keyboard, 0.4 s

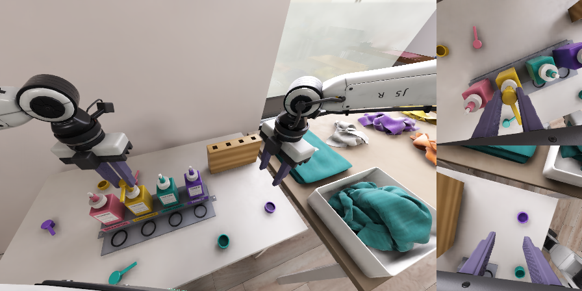R 164 389 265, 0 100 0, 42 0 -91, 54. L -271 372 224, 0 100 0, 100 0 7, 28. Base. Camera 586, 0 71 71, 100 0 0

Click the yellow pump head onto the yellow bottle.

L> f2 z18
